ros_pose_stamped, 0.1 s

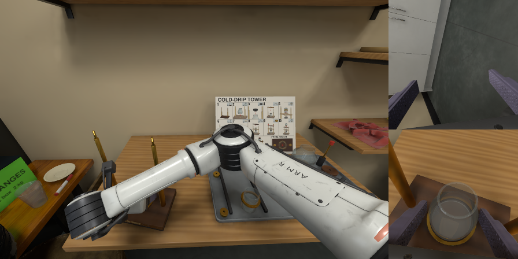R 532 0 932, 63 -26 -73, -38 -92 0, 94. L -319 -27 602, -19 -84 -50, -20 54 -82, 128. Base. Head -24 30. Camera 152 -37 1380, 79 -36 -50, -41 -91 0
right_pose: {position: {x: 0.5318, y: -0.0002, z: 0.9318}, orientation: {x: 0.913, y: -0.179, z: 0.360, w: 0.073}}
right_gripper: {position: 0.0944}
left_pose: {position: {x: -0.3192, y: -0.0273, z: 0.6015}, orientation: {x: 0.042, y: -0.866, z: 0.479, w: 0.135}}
left_gripper: {position: 0.1280}
base: {forward: 0.0000, left: 0.0000, turn_left: 0.000}
head: {pan: -0.425, tilt: 0.520}

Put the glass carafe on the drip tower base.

right_pose: {position: {x: 0.5320, y: -0.0003, z: 0.9319}, orientation: {x: 0.913, y: -0.179, z: 0.360, w: 0.075}}
left_pose: {position: {x: -0.3192, y: -0.0274, z: 0.6017}, orientation: {x: 0.042, y: -0.866, z: 0.479, w: 0.135}}
base: {forward: -0.0001, left: 0.0000, turn_left: 0.000}
head: {pan: -0.423, tilt: 0.521}
